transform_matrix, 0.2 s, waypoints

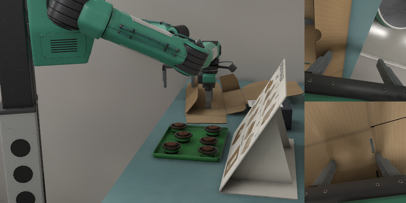R 593 108 895, 0 0 -100, -33 -94 0, 91. L 504 247 938, 1 -1 -100, -96 27 -1, 103. Base. Camera 38 -1740 1475, 17 94 -29, 98 -18 -2
right matrix: 0.943 -0.334 0.002 0.593 -0.334 -0.943 -0.001 0.108 0.003 0.000 -1.000 0.895; gripper: 0.091
left matrix: -0.266 -0.964 0.011 0.504 -0.964 0.266 -0.013 0.247 0.010 -0.014 -1.000 0.938; gripper: 0.103
base: 0.000 0.000 0.000

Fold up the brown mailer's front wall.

right matrix: 0.939 -0.343 0.004 0.594 -0.343 -0.939 0.005 0.105 0.002 -0.006 -1.000 0.873
left matrix: -0.259 -0.963 0.075 0.514 -0.965 0.255 -0.065 0.277 0.044 -0.089 -0.995 0.937; gripper: 0.063
base: 0.000 0.000 0.001
